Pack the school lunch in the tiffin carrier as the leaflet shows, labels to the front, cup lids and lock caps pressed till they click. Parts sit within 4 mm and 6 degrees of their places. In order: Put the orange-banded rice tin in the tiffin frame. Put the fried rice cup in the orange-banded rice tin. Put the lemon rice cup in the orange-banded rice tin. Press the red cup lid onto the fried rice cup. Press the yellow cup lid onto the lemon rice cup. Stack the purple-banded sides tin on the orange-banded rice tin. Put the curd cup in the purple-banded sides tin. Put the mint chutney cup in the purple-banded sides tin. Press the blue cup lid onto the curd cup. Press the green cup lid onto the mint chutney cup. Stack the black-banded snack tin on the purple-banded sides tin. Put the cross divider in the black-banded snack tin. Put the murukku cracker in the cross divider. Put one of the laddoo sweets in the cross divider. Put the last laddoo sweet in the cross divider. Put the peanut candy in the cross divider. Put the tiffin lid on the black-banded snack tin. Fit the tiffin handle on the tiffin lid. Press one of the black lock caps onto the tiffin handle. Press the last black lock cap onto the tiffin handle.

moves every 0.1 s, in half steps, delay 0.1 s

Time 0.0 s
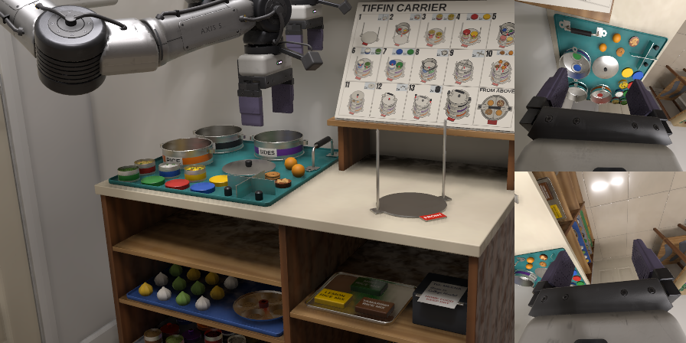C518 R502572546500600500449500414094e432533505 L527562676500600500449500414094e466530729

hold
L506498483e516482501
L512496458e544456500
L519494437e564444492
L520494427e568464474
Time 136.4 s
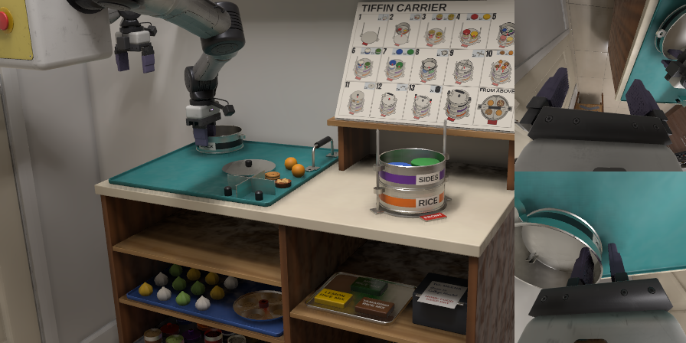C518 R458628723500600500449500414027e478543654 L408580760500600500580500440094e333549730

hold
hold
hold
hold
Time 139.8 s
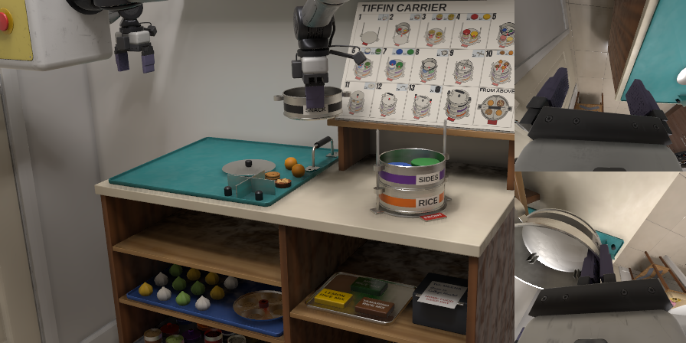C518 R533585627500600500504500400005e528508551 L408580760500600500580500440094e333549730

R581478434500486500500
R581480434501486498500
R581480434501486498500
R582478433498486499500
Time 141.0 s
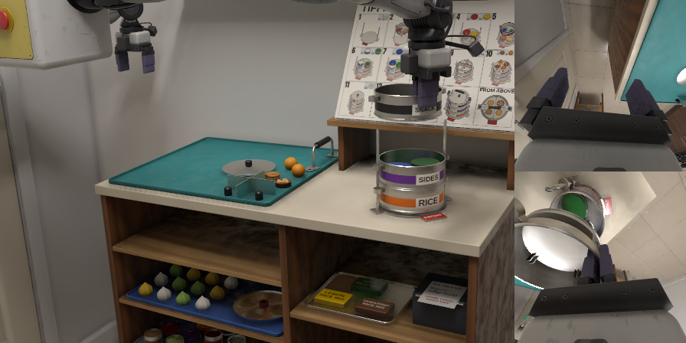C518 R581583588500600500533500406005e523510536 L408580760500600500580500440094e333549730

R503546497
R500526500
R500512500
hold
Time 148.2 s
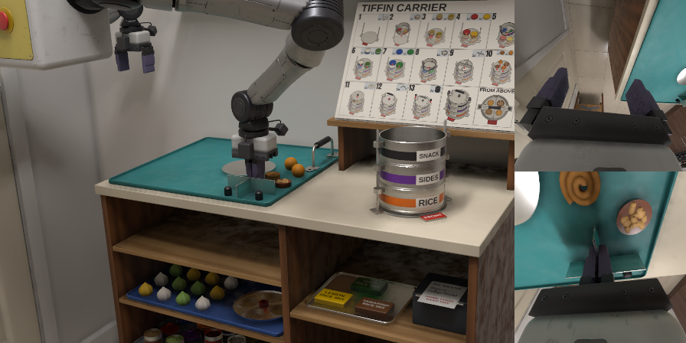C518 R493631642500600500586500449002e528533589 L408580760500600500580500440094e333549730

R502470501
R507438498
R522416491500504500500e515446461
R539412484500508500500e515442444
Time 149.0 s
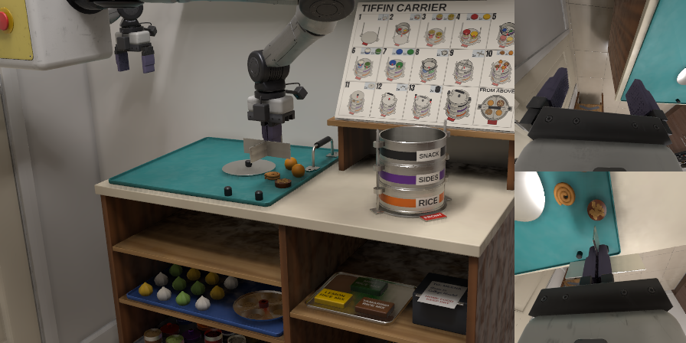C518 R510603635500600500578500438002e531515567 L408580760500600500580500440094e333549730

R584444465500518500500
R586446464500518500500
R589450462498520499500
R591452463498520499500
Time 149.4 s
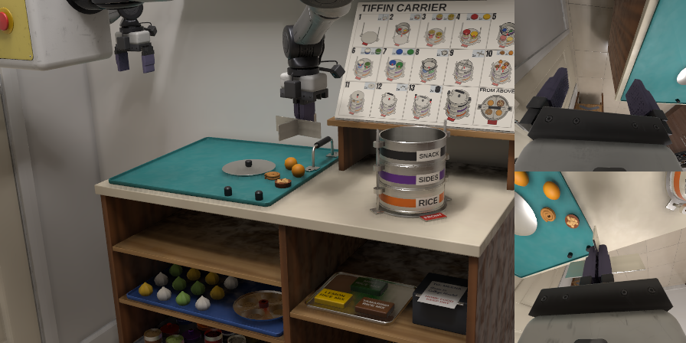C518 R527592627500600500570501428002e528511552 L408580760500600500580500440094e333549730

R592458464500520500500
R593462462500522500500
R594464460501524498500e494490475
R596468458499522497500e492490485
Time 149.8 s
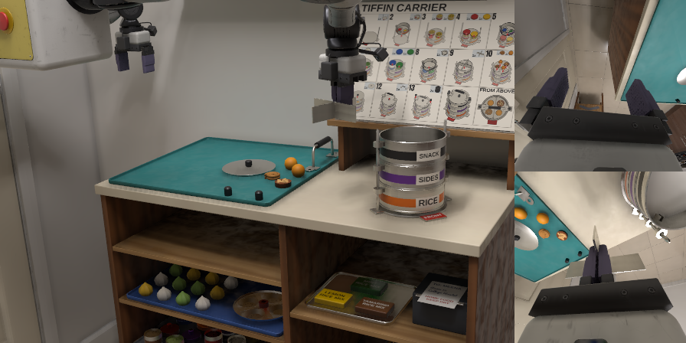C518 R550582618500600501555501417002e526509544 L408580760500600500580500440094e333549730

R598472459498522499500e496494494
R596474460500522500500e499494504
R593484462500524500500
R584502465498524499500
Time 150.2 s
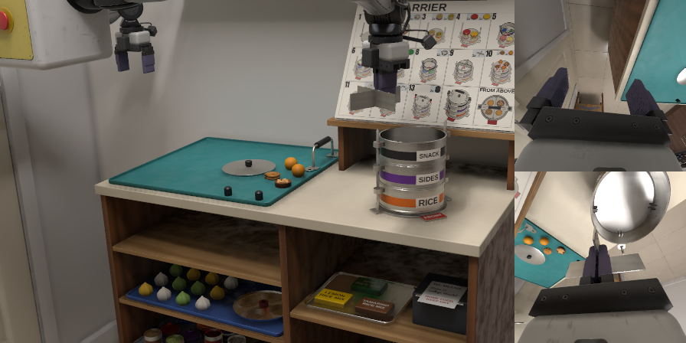C518 R571577609499600501540501408002e526508545 L408580760500600500580500440094e333549730

R564534473499516497500
R542560482
R519560494
R504546499500500500500
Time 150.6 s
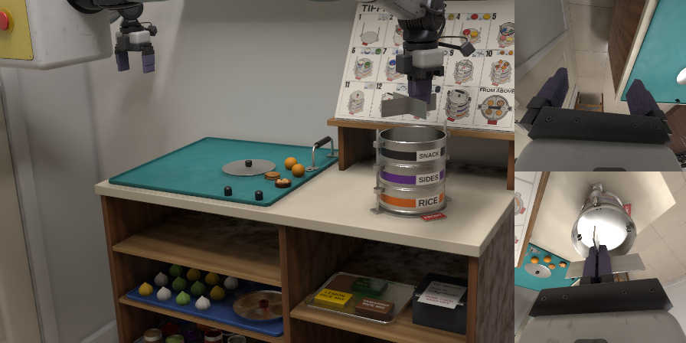C518 R581585605500600500533500406002e528511550 L408580760500600500580500440094e333549730

R500528500
R500514500
R499506502
hold
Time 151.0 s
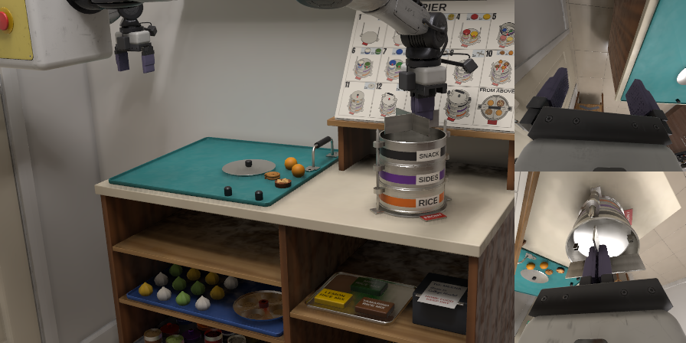C518 R582591605500600500533500406002e528512552 L408580760500600500580500440094e333549730

hold
hold
R500502500
R500506500
R500510500
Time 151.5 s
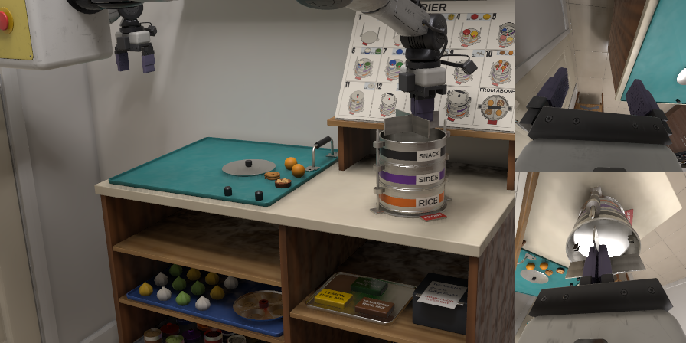C518 R582592605500600500533500406002e528513552 L408580760500600500580500440094e333549730

R500512500
R500512500
R502510501
R500510500
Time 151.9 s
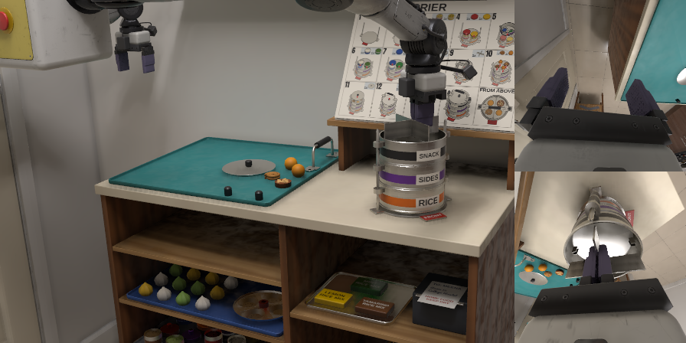C518 R582594605500600500533500406002e529514553 L408580760500600500580500440094e333549730

R500510500
R500510500
R500510500
R500510500
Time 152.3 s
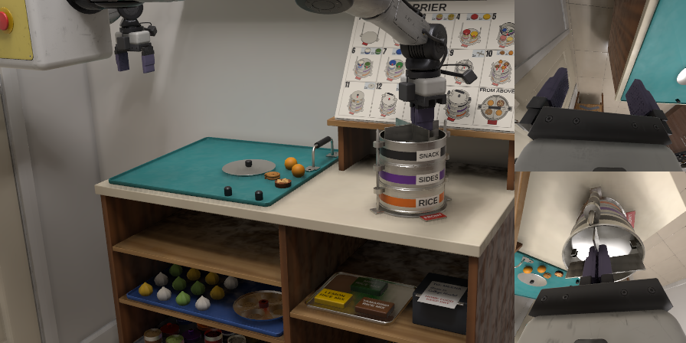C518 R582597605500600500533500406002e529515554 L408580760500600500580500440094e333549730

R500512500
R500512500
R501510498
R501510498
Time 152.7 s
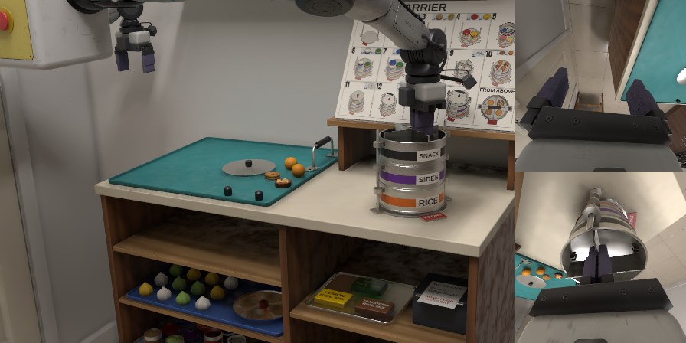C518 R582599605500600500533500406002e529516555 L408580760500600500580500440094e333549730

R500510500e502498507
R499510502
R499510502
R500512500
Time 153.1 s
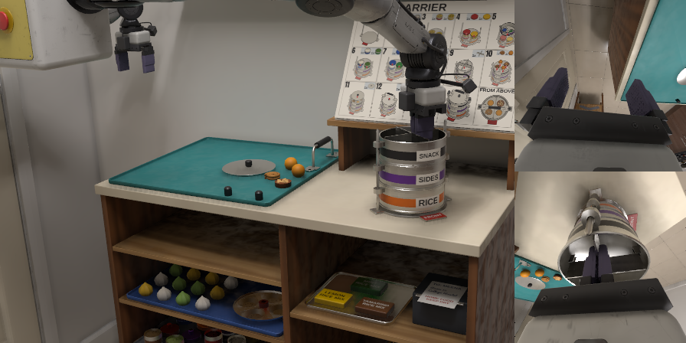C518 R582602605500600500533500406002e529516556 L408580760500600500580500440094e333549730

R500510500
R502510501
R500512500
R500512500
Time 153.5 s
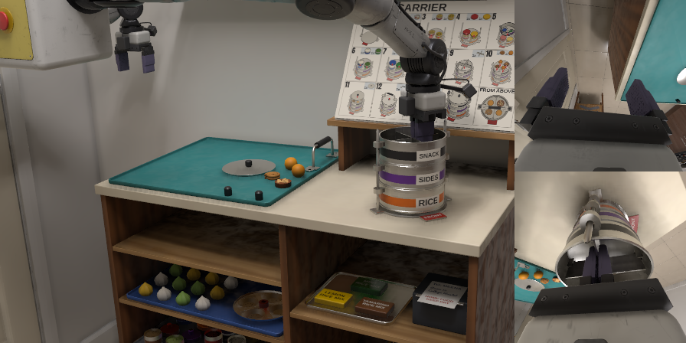C518 R582605605500600500533500406002e529517557 L408580760500600500580500440094e333549730

hold
hold
R500500500500500500514
hold
hold
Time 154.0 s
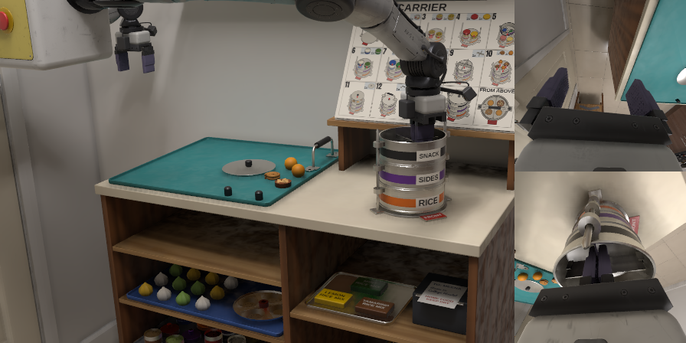C518 R582605605500600500533500406007e529517558 L408580760500600500580500440094e333549730

hold
R500498500
R500476500
R497446501
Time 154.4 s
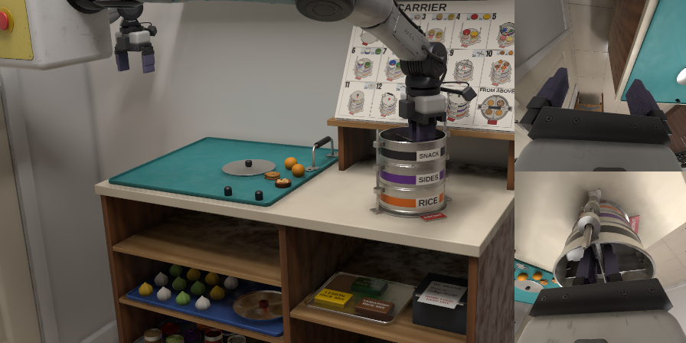C518 R582604605500600500533500406016e529517557 L408580760500600500580500440094e333549730

R486428510
R469426523500500500508
R444450542500502500500e496474480
R424480557500504500513
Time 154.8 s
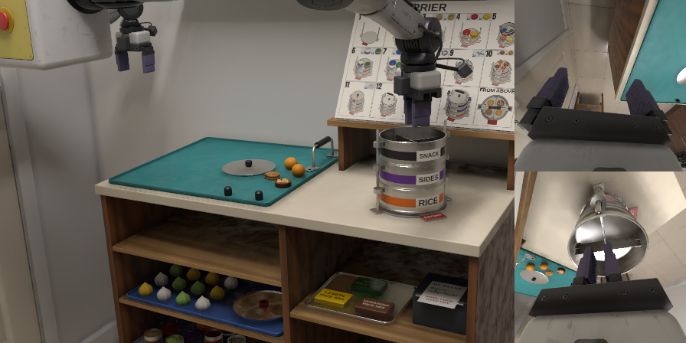C518 R575589610500600500533500405016e528511551 L408580760500600500580500440094e333549730

R416504562
R413518564499502502517
R413526564
R416530562500502500500e511502544
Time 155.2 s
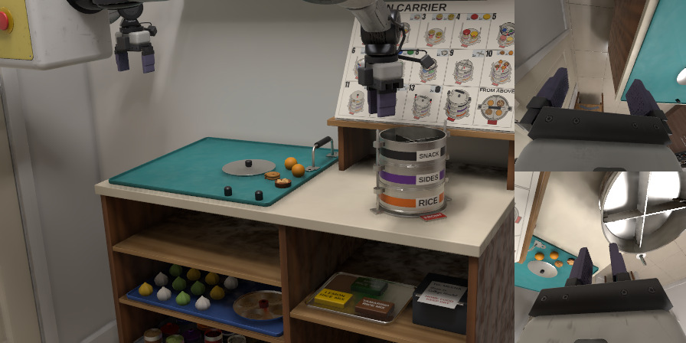C518 R556592624500600500531500405033e529511555 L408580760500600500580500440094e333549730

R415532564502504501500e509502547
R416534562502504501507e509506554
R416538561
R418538561500502500500
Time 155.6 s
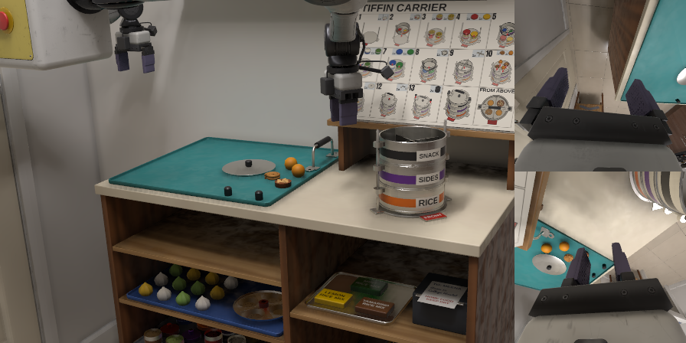C518 R537599638501600500529500404040e531513567 L408580760500600500580500440094e333549731

R418538561
R418540561500502500509
R418540561502504501500e495520583
R418542561e490524585
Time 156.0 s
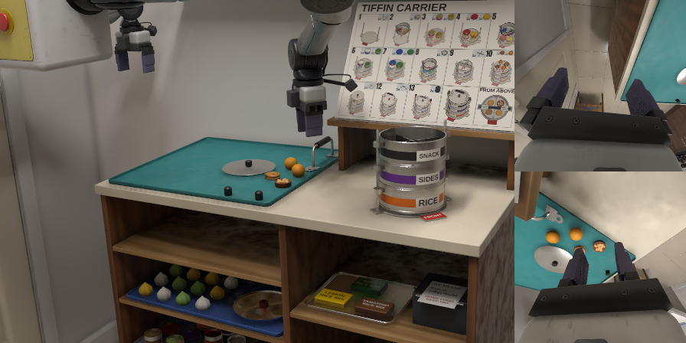C518 R521607649501600500527500404049e531517584 L408580760500600500580500440094e333549731

R430550552499502502500
R444560542
R464558526
R486546510
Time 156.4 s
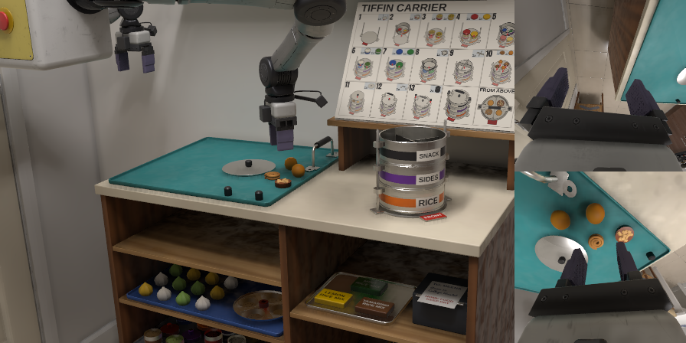C518 R506620660500600499526500403049e527526598 L408580760500600500580500440094e333549730

R498528499
R501514498
R502506501
hold
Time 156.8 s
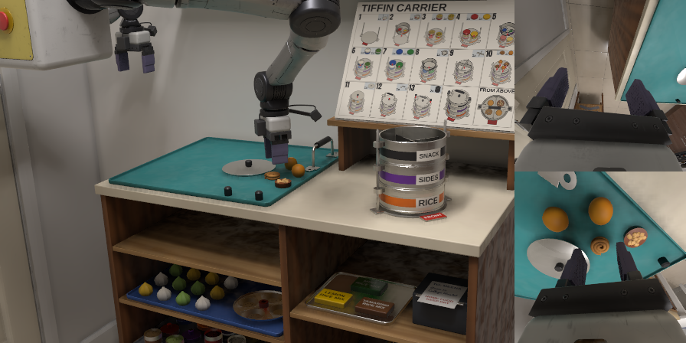C518 R506624660500600500525500403049e527529599 L408580760500600500580500440094e333549730

hold
R500522500
R499542502
R497542501e490522516
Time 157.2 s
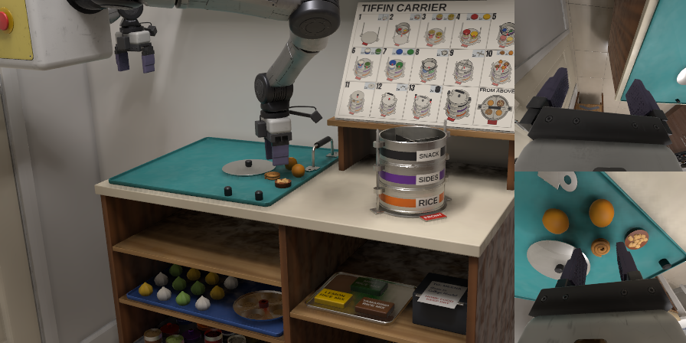C518 R506629661500600500525500403049e526532600 L408580760500600500580500440094e333549730

R499530502e493512515
R502516501
hold
hold
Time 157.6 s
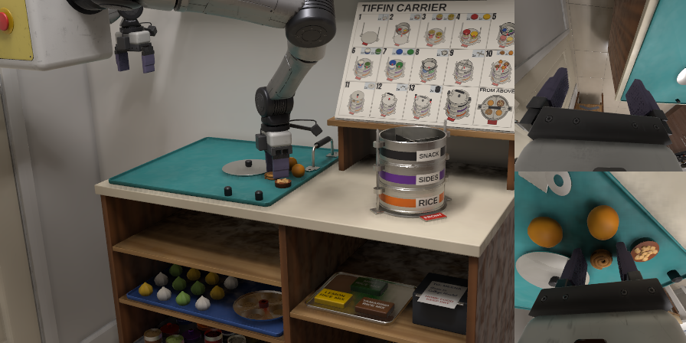C518 R506634661500600500526500403049e525534602 L408580760500600500580500440094e333549730

R500500500501500498497
hold
hold
hold
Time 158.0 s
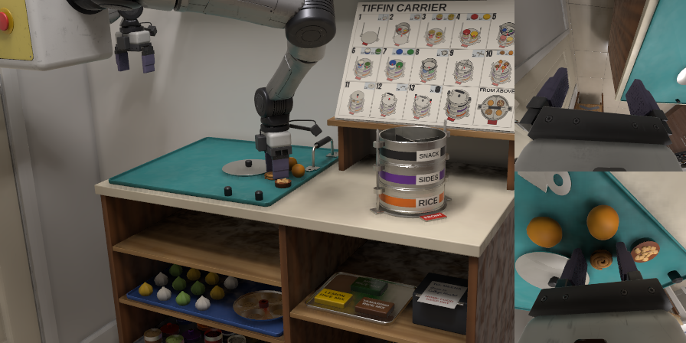C518 R506634661501600500525500403049e525534602 L408580760500600500580500440094e333549730

hold
R500500500500500500497
hold
R500500500500500500497
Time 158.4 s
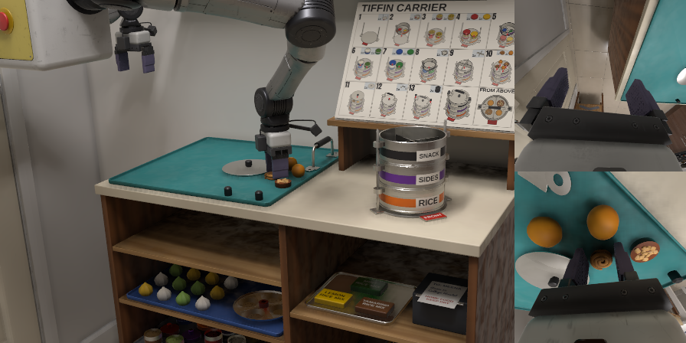C518 R506634661501600500526500403043e525534602 L408580760500600500580500440094e333549730

hold
R500500500500500500497
hold
R500500500500500500497
hold
hold
R500500500500500500497
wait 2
R501472498
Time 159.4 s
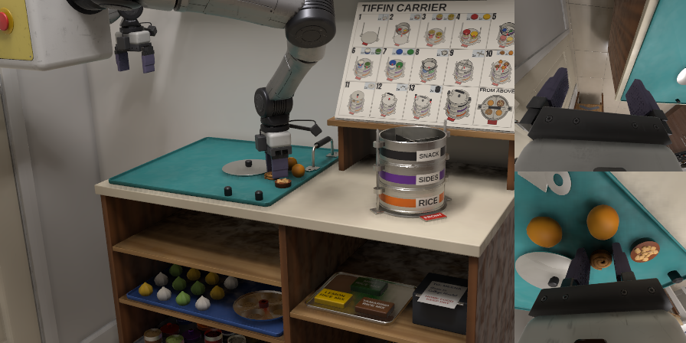C518 R506633661501600500526500403038e525534602 L408580760500600500580500440094e333549730

R503442497
R513420492
R525412481499498502500
R541418467499488502500e520444441
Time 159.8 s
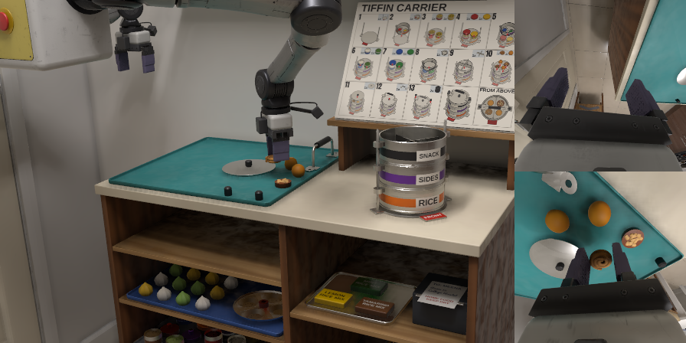C518 R509617659500600500526500403038e529524595 L408580760500600500580500440094e333549730

R556430458500476500500e517444438
R568444449500474500500
R572454444500474500500
R573460440498474499500
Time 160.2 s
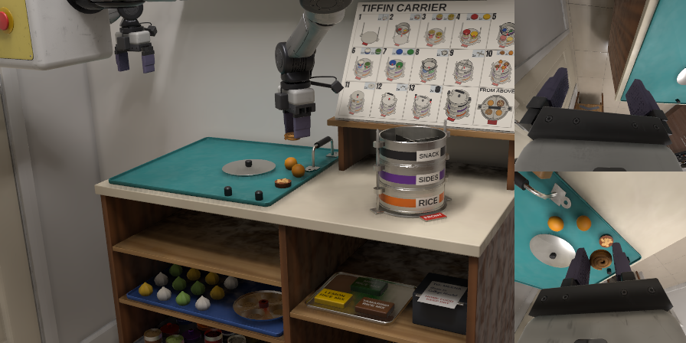C518 R523604648500600501544501410038e531515579 L408580760500600500580500440094e333549730

R573462440498474499500
R574462438500474500500
R572464436500474500500e494480435
R572466436498474499500
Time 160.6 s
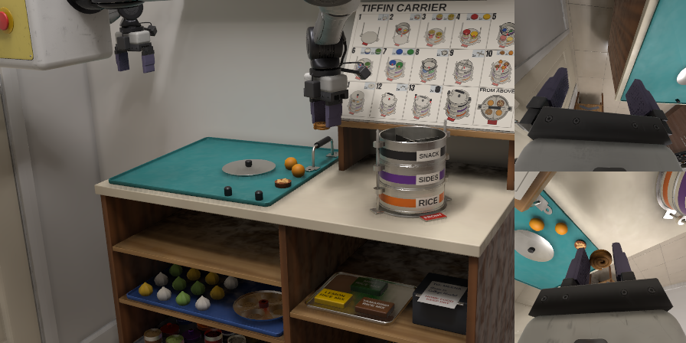C518 R541595632500600500563500422038e531511563 L408580760500600500580500440094e333549730

R571468433498474499500
R568472430500474500500
R567474427500474500500
R567476426500474500500
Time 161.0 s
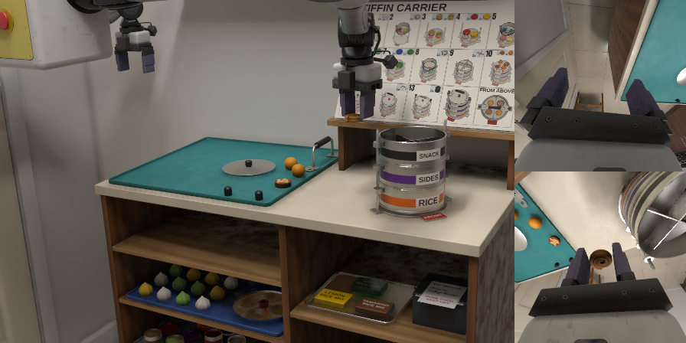C518 R556589617500600500577500436038e528510549 L408580760500600500580500440094e333549730

R565476425500472500500
R563478424498472499500
R560484429498474499500
R548504444500480500500
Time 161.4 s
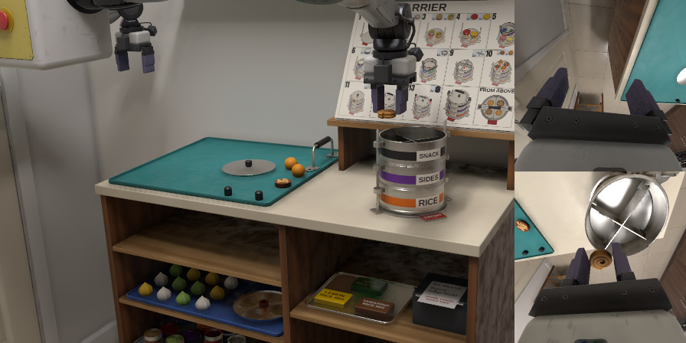C518 R568585603500600500587500451038e524510540 L408580760500600500580500440094e333549730

R532526460500486500500
R517536480
R506536494e506500513
R503524499
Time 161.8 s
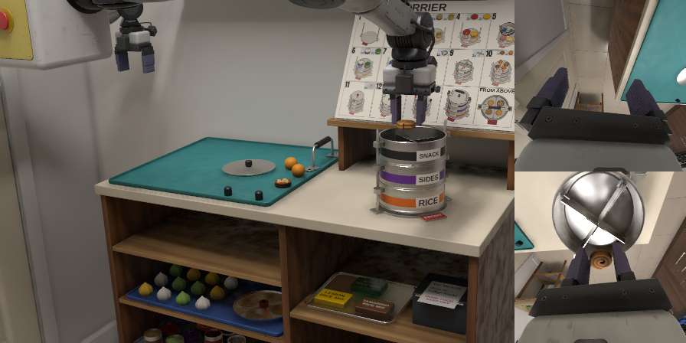C518 R573591597499600500590501457038e525511541 L408580760500600500580500440094e333549730

R500510500
R500504500
hold
R500500500
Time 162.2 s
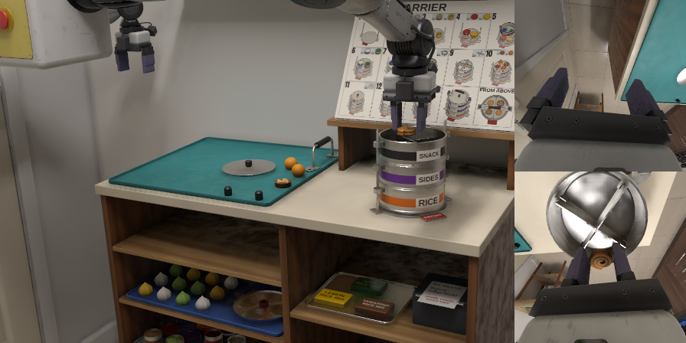C518 R573593597500600500590500457038e525511541 L408580760500600500580500440094e333549730

hold
hold
R500514500
R500528500
R499530502
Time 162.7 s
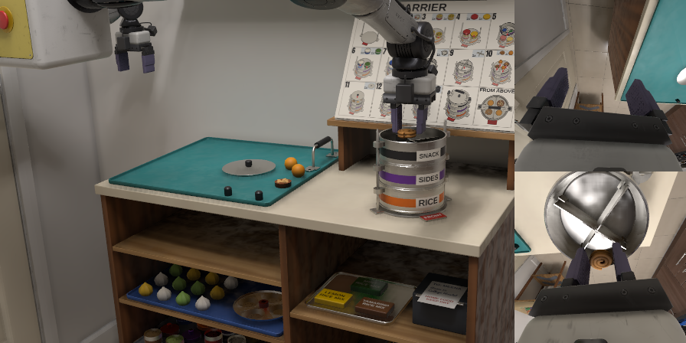C518 R573596597500600500590500457038e525512542 L408580760500600500580500440094e333549730

R500522500
R500516500
R500512500
R500508500
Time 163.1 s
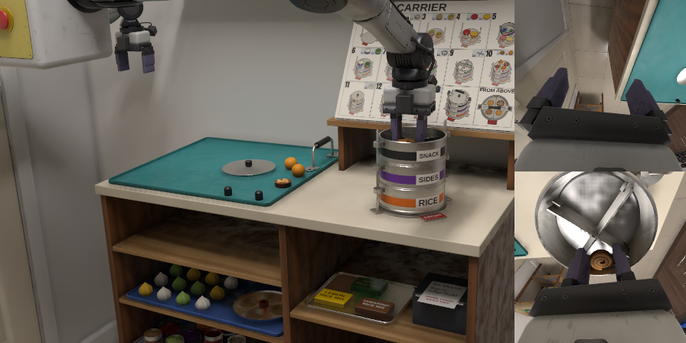C518 R573600597500600500590500456038e526513544 L408580760500600500580500440094e333549730

R500502500
hold
hold
R500500500500500500508
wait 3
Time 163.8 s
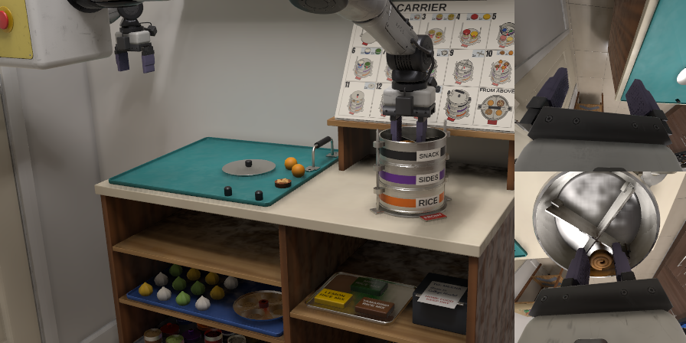C518 R573600597500600500590500457040e526513544 L408580760500600500580500440094e333549730

hold
hold
R500484500
R499458502
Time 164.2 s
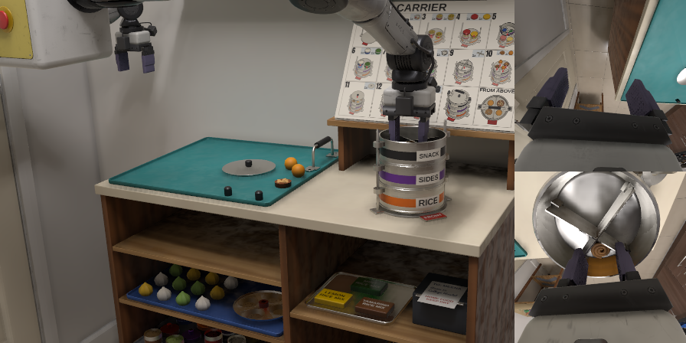C518 R573600597500600500590500457046e526513544 L408580760500600500580500440094e333549730

R490442511
R477444526500502500500
R460464544500506500500
R444490559500510500500
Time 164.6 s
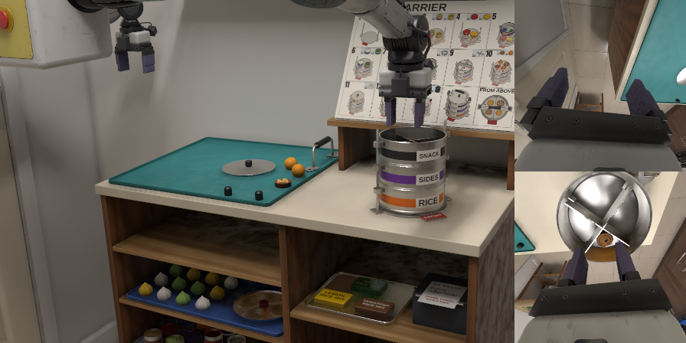C518 R569588601500600500589500455046e525511540 L408580760500600500580500440094e333549730

R434508571500510500500e513492532 Le499500502
R431516574500510500500
R432518576500510500500
R432522576499510502500
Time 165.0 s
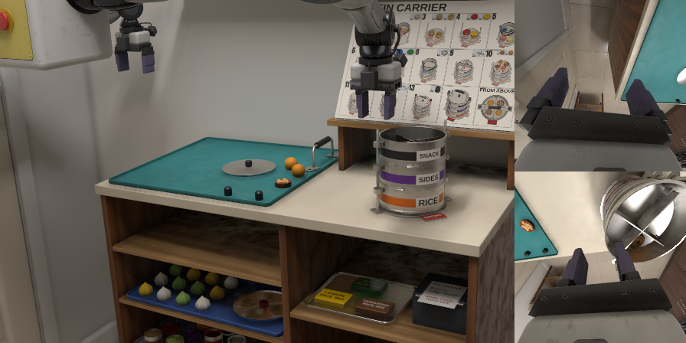C518 R555590616501600500586500448046e528510549 L408580760500600500580500440094e333549731

R434524577502510501500
R436524578500510500500e516498571
R440526579500510500500
R445526583502510501500
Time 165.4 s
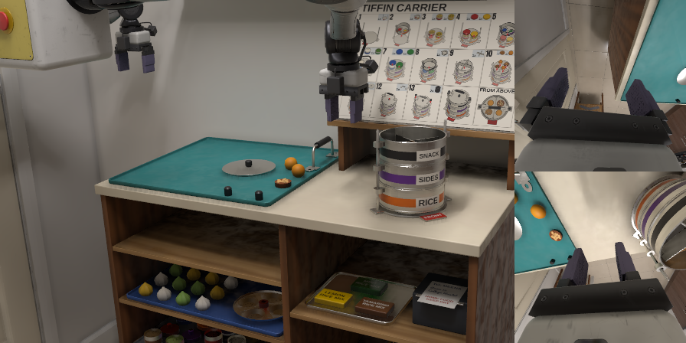C518 R541595633501600500581499442046e531510565 L408580760500600500580500440094e333549731

R445530581502510501500
R449532584500508500500
R452534585500508500500e495518595
R456536587500510500500e490522594
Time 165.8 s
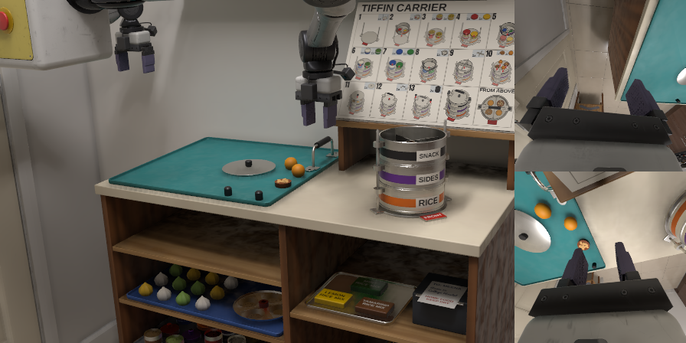C518 R528603654500600500576500436046e531515584 L408580760500600500580500440094e333548731

R459538585500510500500e484528592
R459538585502510501500e478530590
R463544578502508501500e475532582
R471556562500506500500e472540571
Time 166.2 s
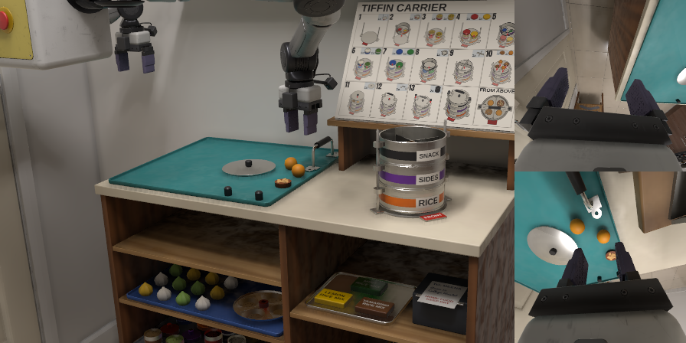C518 R519612673500600500571500430046e526521605 L408580760500600500580500440094e333548731

R481558538500504500500e475540549
R490546516
R499532504
R503518499
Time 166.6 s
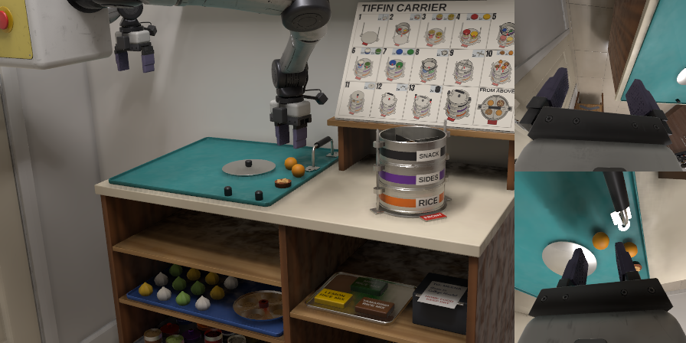C518 R516622678500600500570500429046e522529612 L408580760500600500580500440094e333548731

R502506501
hold
R500500500
hold
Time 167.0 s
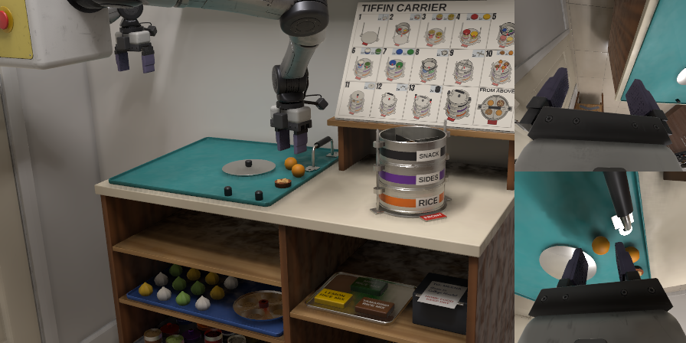C518 R516624678500600500570500429046e522529612 L408580760500600500580500440094e333548731

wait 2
R500522500
R500544500
R498544499
R500530500
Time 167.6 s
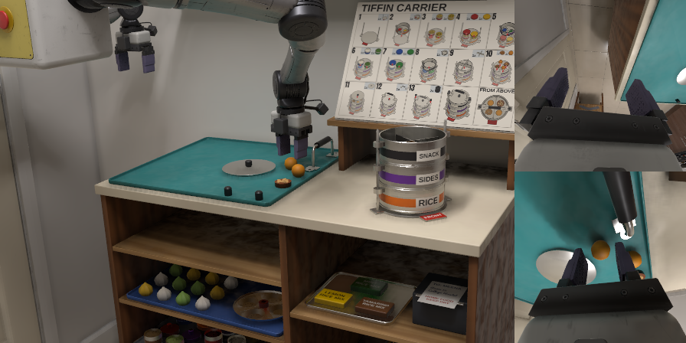C518 R516630678500600500570500429046e520534613 L408580760500600500580500440094e333548731

R502516501
hold
hold
R501500498500500500497
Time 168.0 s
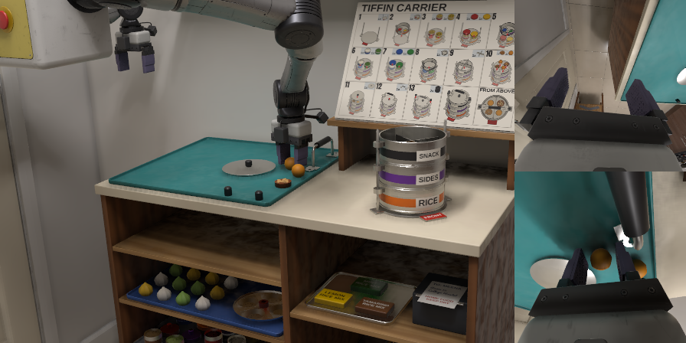C518 R516633678500600500570500429046e519536614 L408580760500600500580500440094e333548731

hold
hold
hold
R500500500500500500497
